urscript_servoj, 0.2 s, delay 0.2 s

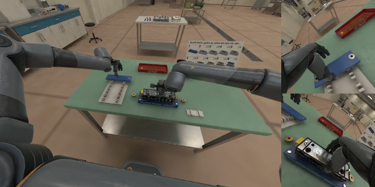R joints 81 60 -81 109 -124 61 -102, 549 -50 83, 2 10 -99, 100 3 2, 53, tips 17 11 124, 27 80 125, 6 80 124, -16 80 121. L joints 98 66 -118 91 75 -27 60, 711 273 92, 1 -7 -100, -100 1 -1, 71, tips 17 -3 123, 28 -90 125, 6 -91 125, -17 -90 121. Torso joints 640. Base. Camera 128 11 542, 65 9 -75, 14 -99 0
servoj([1.4097, 1.0478, -1.4098, 1.9012, -2.1719, 1.0630, -1.7792]) # right
rq_move(115) # right
set_thumb([0.017, 0.011, 0.124]) # right
set_index([0.027, 0.080, 0.125]) # right
set_middle([0.006, 0.080, 0.124]) # right
set_ring([-0.016, 0.080, 0.121]) # right
servoj([1.7056, 1.1566, -2.0679, 1.5851, 1.3066, -0.4753, 1.0558]) # left
rq_move(66) # left
set_thumb([0.017, -0.003, 0.123]) # left
set_index([0.028, -0.090, 0.125]) # left
set_middle([0.006, -0.091, 0.125]) # left
set_ring([-0.017, -0.090, 0.121]) # left
set_torso([0.640])
set_base([0.000, 0.000, 0.0000])

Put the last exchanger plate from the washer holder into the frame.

servoj([1.4014, 1.0383, -1.4148, 1.8951, -2.1858, 1.0579, -1.7722]) # right
rq_move(153) # right
set_thumb([0.018, 0.030, 0.121]) # right
set_index([0.026, 0.069, 0.123]) # right
set_middle([0.006, 0.075, 0.123]) # right
set_ring([-0.015, 0.077, 0.121]) # right
rq_move(65) # left
set_thumb([0.017, -0.002, 0.123]) # left
set_index([0.027, -0.091, 0.125]) # left
set_middle([0.006, -0.090, 0.125]) # left
set_ring([-0.016, -0.091, 0.121]) # left
set_base([0.000, 0.000, 0.0004])
